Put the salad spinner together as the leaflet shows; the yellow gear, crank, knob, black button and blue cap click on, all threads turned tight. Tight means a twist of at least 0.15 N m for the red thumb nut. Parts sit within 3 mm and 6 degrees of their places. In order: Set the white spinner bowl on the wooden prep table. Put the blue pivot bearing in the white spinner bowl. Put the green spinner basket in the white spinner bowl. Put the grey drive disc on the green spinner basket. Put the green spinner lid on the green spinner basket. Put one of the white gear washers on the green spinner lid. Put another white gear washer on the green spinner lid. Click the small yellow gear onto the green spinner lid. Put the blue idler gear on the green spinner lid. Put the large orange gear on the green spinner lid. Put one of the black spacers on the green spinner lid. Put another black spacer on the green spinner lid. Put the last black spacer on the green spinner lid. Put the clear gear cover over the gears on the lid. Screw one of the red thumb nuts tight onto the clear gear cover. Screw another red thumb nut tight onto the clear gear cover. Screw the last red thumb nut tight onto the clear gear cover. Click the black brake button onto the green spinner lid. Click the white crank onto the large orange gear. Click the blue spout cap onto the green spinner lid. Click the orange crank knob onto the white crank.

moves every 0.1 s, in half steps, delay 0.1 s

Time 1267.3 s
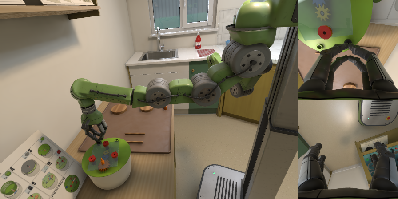C529 R606648533500600500453500412126t518426647i518574647m482574647r482426647e624612464 L425619394500600499400500504000t518505646i518494646m482495646r482506646e502566390

hold
L504496501
L508486506
L516476516
L532476538t500494496i500511494m500509495r500491495
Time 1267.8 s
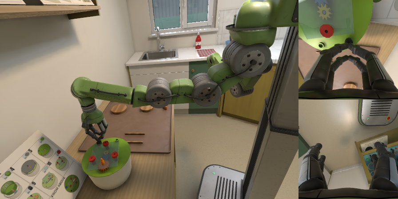C529 R606648533500600500453500412126t518426647i518574647m482574647r482426647e624612463 L426617395500600500400500504000t518505646i518494646m482495646r482506646e502566390

L548482559500502500500t500507499i500496498m500495499r500505499
L566492582t500516500i500485500m500485501r500515501
L578500598500504500500t500516500i500484501m500484501r500516501
L583506604t500511501
L583510604500504497500t500504500r500505500
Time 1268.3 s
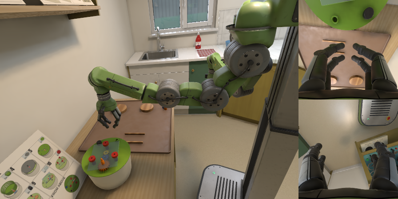C529 R606648533500600500453500412126t518426647i518574647m482574647r482426647e624612463 L440615414499600500400499506023t518520646i518481646m482481646r482519646e512572397

L581514603500504497500m500498500
L580516604501504498500t500499500
L580518604501504498500i500501500m500501500r500499500e548512539
L581518603501504498500e545506537
L582520601501504498500e542512538
